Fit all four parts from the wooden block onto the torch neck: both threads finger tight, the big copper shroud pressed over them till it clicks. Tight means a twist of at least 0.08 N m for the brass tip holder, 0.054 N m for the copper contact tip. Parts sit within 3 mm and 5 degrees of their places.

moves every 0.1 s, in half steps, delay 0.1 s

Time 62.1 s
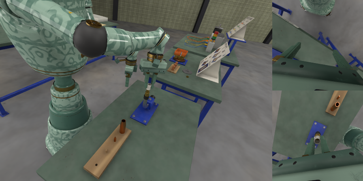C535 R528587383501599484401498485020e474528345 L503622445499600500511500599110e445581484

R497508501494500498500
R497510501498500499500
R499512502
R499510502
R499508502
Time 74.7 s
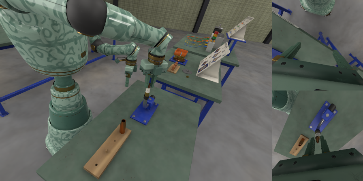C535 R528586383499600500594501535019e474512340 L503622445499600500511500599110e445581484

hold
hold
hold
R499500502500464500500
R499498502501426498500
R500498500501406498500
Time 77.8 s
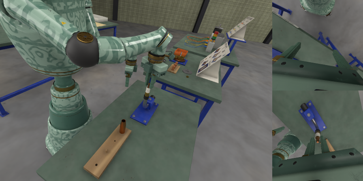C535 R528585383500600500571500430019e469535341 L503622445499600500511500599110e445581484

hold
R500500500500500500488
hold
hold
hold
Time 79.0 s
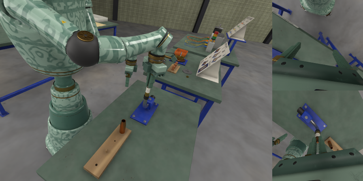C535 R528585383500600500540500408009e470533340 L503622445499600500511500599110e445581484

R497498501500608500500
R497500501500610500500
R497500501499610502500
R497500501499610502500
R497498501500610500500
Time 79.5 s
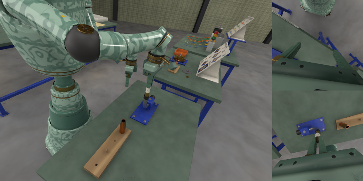C535 R528585383500600500441500419009e471529339 L503622445499600500511500599110e445581484

R499500502500610500500
R499500502500610500500e505478498
R499500502500610500500
R499498502502610501500
R499500502502608501500
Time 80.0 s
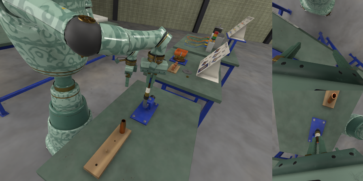C535 R528585383500600500401501511009e472524338 L503622445499600500512500599110e445581484

R499500502500608500500
R500500500500610500500
R500500500500610500500
R500500500500610500500
R500500500500610500500
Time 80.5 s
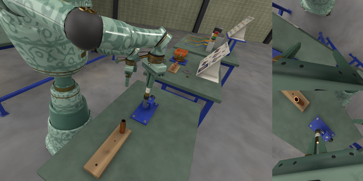C535 R528585383500600500459500591009e472520338 L503622445499600500511500599110e445581484

R500500500502610501500
R500500500500610500500
R500500500500610500500
R500500500500608500500e503474503
R500500500500598500500
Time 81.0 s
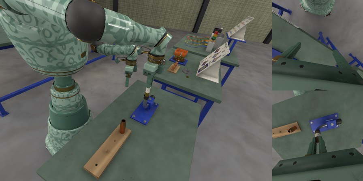C535 R528586383500600500558500581009e473515339 L503622445499600500511500599110e445581484

R500500500500584500510
R501500498500550500500
R500498500
hold
hold
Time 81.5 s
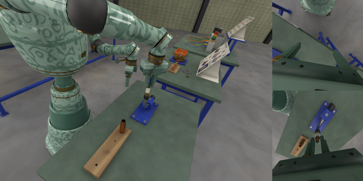C535 R528586383500600500594500534019e474511340 L503622445499600500511500599110e445581484

R498500499500500500500
hold
hold
R499498502
R499498502500494500500
R500498500500464500500
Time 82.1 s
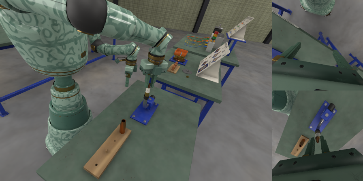C535 R528586383500600500594500534019e474511340 L503622445499600500511500599110e445581484

R500500500500430500500
R500500500500408500500
R500498500500396500500
R498500499500390500500
R498500499500390500500
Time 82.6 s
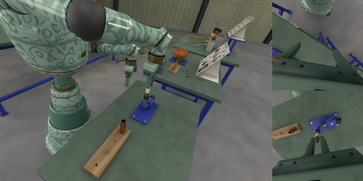C535 R528585383500600500544500590019e473515339 L503622445499600500511500599110e445581484

R500500500500390500500
R499498502500390500500
R499498502501392498500
R498500499500392500500
R498500499500390500500
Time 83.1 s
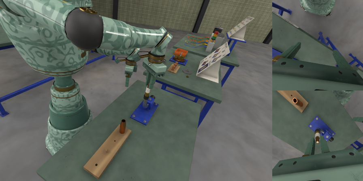C535 R528585383500600500445500583019e472521338 L503622445499600500511500599110e445581484

R499500502500390500500
R499500502500390500500
R500500500501390498500
R500498500501390498500
R498498499498390499500
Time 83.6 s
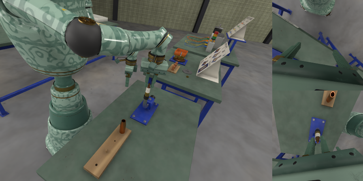C535 R528586383500600500400500494019e471526339 L503622445499600500511500599110e445581484

R497500501498390499500e499508502
R499500502500392500500
R500498500500392500500
R500500500501390498500
R498500499501390498500
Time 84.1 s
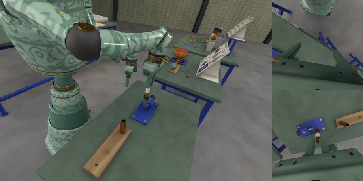C535 R528585383500600500455500411019e471529339 L503622445499600500511500599110e445581484

R498498499500390500500
R500500500500390500500
R499500502500392500500
R499500502500402500500
R500498500500416500500
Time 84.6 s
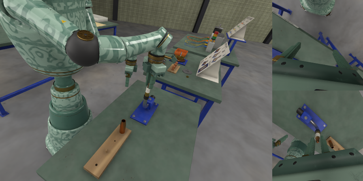C535 R528586383500600500553500415019e470533340 L503622445499600500511500599110e445581484

R500498500500450500500
hold
R498500499500498500500
R498500499500500500488
hold
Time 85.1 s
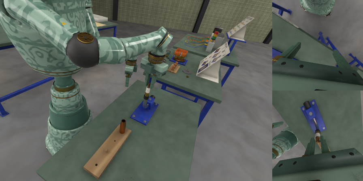C535 R528586383500600500577500436019e470535341 L503622445499600500511500599110e445581484

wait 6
R499498502
hold
hold
R497498501501536498500
R497498501500574500500
R499498502500594500500
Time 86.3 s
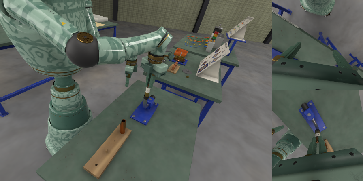C535 R528586383500600500563500422009e469535341 L503622445499600500511500599110e445581484

R499498502500604500500
R499498502500610500500
R497498501500610500500
R497498501500610500500
R497498501500610500500
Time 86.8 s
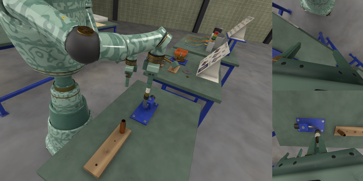C535 R528586383500600500469500405009e470531339 L503622445499600500511500599110e445581484

R497498501500610500500
R497498501500610500500
R497498501501610503500
R497498501501608503500
R497498501500608500500
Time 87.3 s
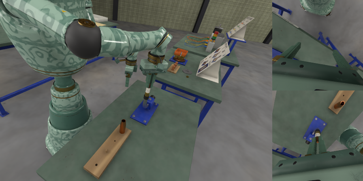C535 R528586383500600500402500480009e471527339 L503622445499600500511500599110e445581484

R498498499500610500500
R498498499500610500500
R497498501499610502500
R497498501499610502500
R497498501500610500500
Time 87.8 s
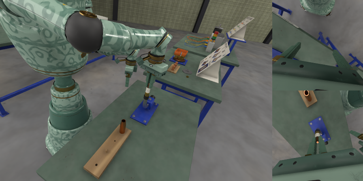C535 R528586383500600500433500574009e472522338 L503622445499600500511500599110e445581484

R497498501500610500500e506476502
R498498499500610500500
R498498499500608500500
R498498499500608500500
R497498501500610500500
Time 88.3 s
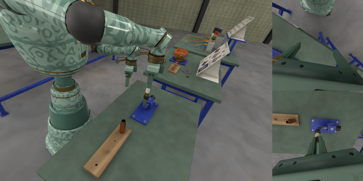C535 R528586383500600500530500595009e473517339 L503622445499600500511500599110e445581484

R497498501500608500500
R497498501500600500500
R498498499500584500510
R498498499500550500500
hold
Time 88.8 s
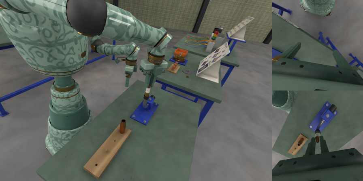C535 R528586383500600500593500537019e474512339 L503622445499600500511500599110e445581484

R499498502
hold
hold
hold
R500500500500464500500
R500500500500428500500
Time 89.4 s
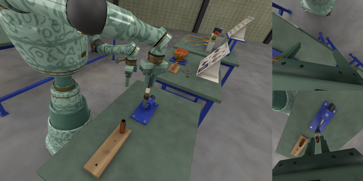C535 R528586383500600500593500537019e474512340 L503622445499600500511500599110e445581484

R498500499500406500500
R498498499500396500500
R500498500500390500500
R500500500500390500500
R500500500500390500500
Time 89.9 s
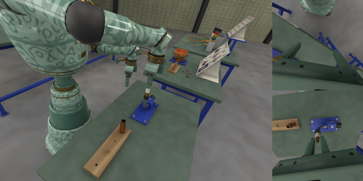C535 R528585383500600500524500597019e473517339 L503622445499600500511500599110e445581484

R497500501500390500500e498512499
R497498501500390500500
R500500500500390500500
R500500500500392500500
R499500502500392500500
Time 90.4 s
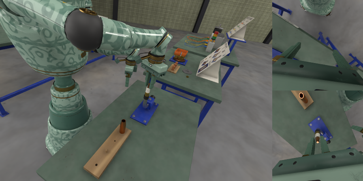C535 R528586383500600500428500570019e472521338 L503622445499600500511500599110e445581484

R499498502500390500500
R498500499500390500500
R498498499501390498500
R500500500501390498500
R500500500498390499500
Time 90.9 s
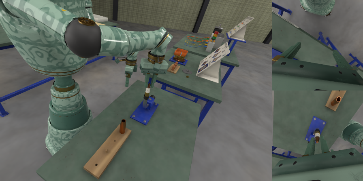C535 R528585383500600500404500473019e471526339 L503622445499600500511500599110e445581484

R499500502498392499500
R499498502501392498500
R498500499500390500500
R498498499500390500500
R500500500500390500500
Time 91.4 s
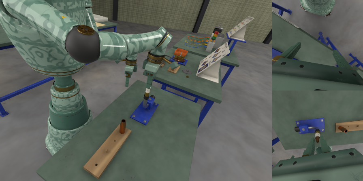C535 R528586383500600500474500403019e470531340 L503622445499600500511500599110e445581484

R500500500500390500500
R499500502500392500500
R499498502501400498500
R500498500501416498500
R498500499500450500500
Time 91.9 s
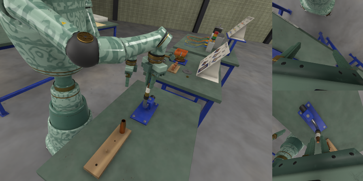C535 R528586383500600500566500425019e470535341 L503622445499600500511500599110e445581484

hold
hold
R500498500500502500488
hold
R497500501500500500500
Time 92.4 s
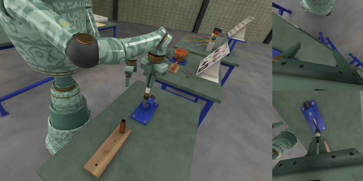C535 R528586383500600500576500435009e469535341 L503622445499600500511500599110e445581484

hold
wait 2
R497500501500536500500
R497500501500574500500
R497500501500596500500
R497500501500606500500
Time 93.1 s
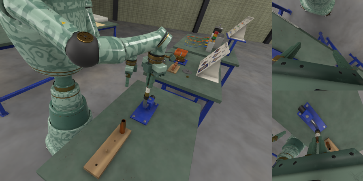C535 R528586383500600500549500413009e470534341 L503622445499600500511500599110e445581484

R497500501502610501500
R497500501502610501500
R497500501499610502500
R497500501499610502500
R497500501500610500500
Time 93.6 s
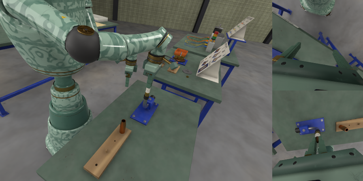C535 R528586383500600500450500414009e470531340 L503622445499600500511500599110e445581484

R497500501500610500500
R497500501500610500500
R497500501500610500500e505476498
R497500501501610503500
R497500501501610503500
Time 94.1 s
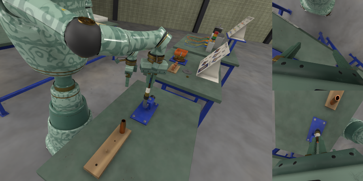C535 R528586383501600500400501500009e471526339 L503622445499600500511500599110e445581484

R497500501500608500500
R499500502500608500500
R499500502500610500500
R497500501500610500500
R497500501502610501500
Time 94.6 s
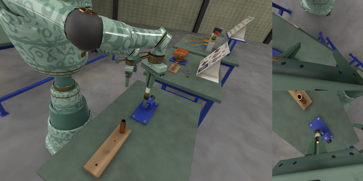C535 R528586383501600499450501586009e472521338 L503622445499600500511500599110e445581484

R498500499502610501500
R498500499500610500500
R500500500499610502500
R500500500500610500500
R498500499500608500500
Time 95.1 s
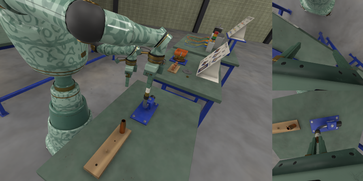C535 R528586383500600500550500587009e473516339 L503622445499600500511500599110e445581484

R498500499500598500500
R498500499500584500510e503478503
R498500499500550500500
hold
R499498502500502500500
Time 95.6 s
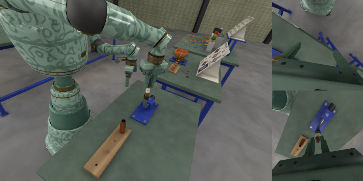C535 R528586383500600500594500534019e474512340 L503622445499600500512500599110e445581484

hold
R500498500
hold
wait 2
R499500502500464500500
R499500502500426500500
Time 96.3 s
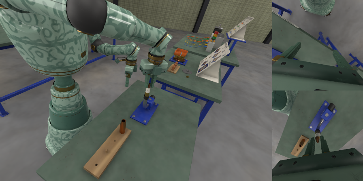C535 R528586383500600500593500537019e474511340 L503622445499600500511500599110e445581484

R500498500500404500500
R498498499500396500500
R498500499500392500500
R500500500500390500500
R500500500500390500500
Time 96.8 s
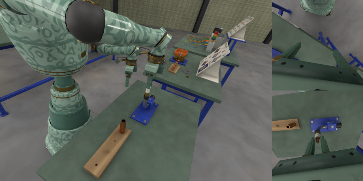C535 R528586383500600500525500597019e473516339 L503622445499600500511500599110e445581484

R498500499500390500500
R498498499500390500500
R499498502500390500500
R499500502500392500500
R500500500500392500500
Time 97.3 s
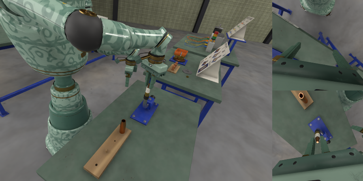C535 R528586383500600500428500570019e472522339 L503622445499600500511500599110e445581484

R500500500500390500500
R499500502501390498500
R497500501501390498500
R498498499500390500500
R500500500498390499500
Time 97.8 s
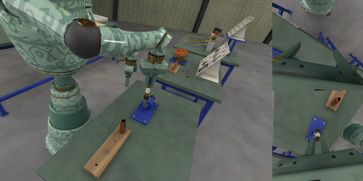C535 R528586383500600500404500473019e471527339 L503622445499600500511500599110e445581484

R500500500501390498500
R497500501500392500500
R498498499500392500500
R500498500500390500500
R500500500501390498500
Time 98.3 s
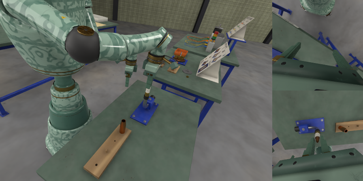C535 R528586383499600500474500403019e470531340 L503622445499600500511500599110e445581484

R499500502501390498500
R499500502500392500500
R500498500500400500500
R500500500500416500500
R500500500501450498500
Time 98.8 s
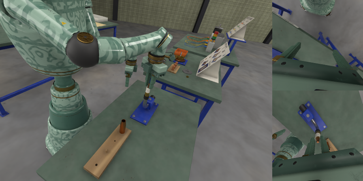C535 R528586383500600500566500425019e469535341 L503622445499600500511500599110e445581484

hold
R498498499
R498498499500500500481
hold
hold
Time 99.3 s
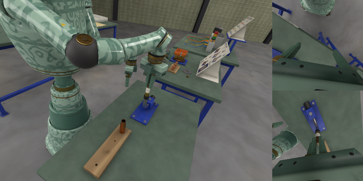C535 R528586383500600500577500436009e469536341 L503622445499600500511500599110e445581484

hold
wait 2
R499500502500546500500
R499500502499592502500
R497500501500606500500
R497500501500606500500
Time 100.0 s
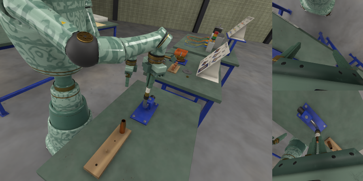C535 R528586383500600500542500409009e469534341 L503622445499600500512500599110e445581484

R499500502499606502500
R499500502499608502500
R499500502500608500500
R497500501500606500500e503478493
R497500501500606500500
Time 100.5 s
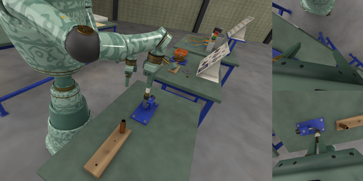C535 R528586383500600500445500417009e470531340 L503622445499600500512500599110e445581484

R497500501500608500500
R497500501502608501500
R497500501502606501500
R497500501499606502500
R497500501499608502500
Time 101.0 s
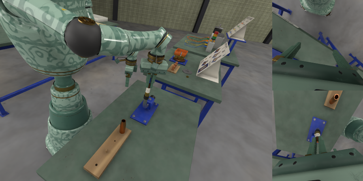C535 R528586383500600500400501503009e471526339 L503622445499600500511500599110e445581484

R497500501500608500500
R498500499500606500500
R498500499502606501500
R497500501500608500500
R497500501500608500500
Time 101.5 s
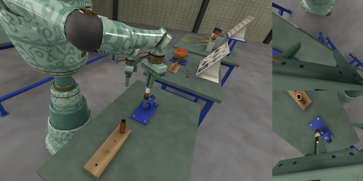C535 R528586383500600500450500587009e472521338 L503622445499600500511500599110e445581484

R497500501502606501500
R497500501502606501500
R497500501500606500500
R497500501500606500500e507476505
R497500501500604500500
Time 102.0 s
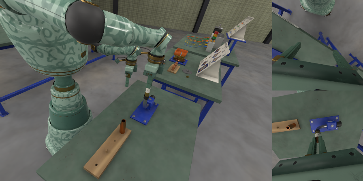C535 R528586383500600500547500588009e473517339 L503622445499600500511500599110e445581484

R498500499500584500500
R500500500500560500500
R500500500500542500500
R498500499500532500500
R498500499500524500500
